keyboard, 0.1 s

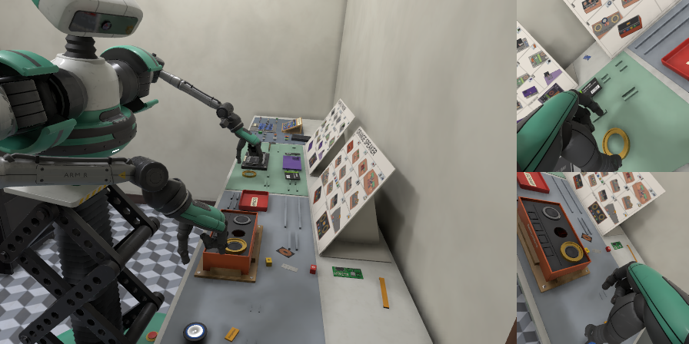R -86 416 589, 0 100 0, 88 -1 48, 40, tips 15 8 125, 15 84 126, 6 43 74, -10 40 66, -21 39 60. L -9 477 1306, 2 100 0, -99 2 13, 45, tips 15 -6 125, 15 -88 125, 7 -44 74, -10 -41 66, -22 -39 59. Base. Camera 1347, 2 37 93, 100 -5 0

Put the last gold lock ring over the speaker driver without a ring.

R> r1 x1 L> a1 w2
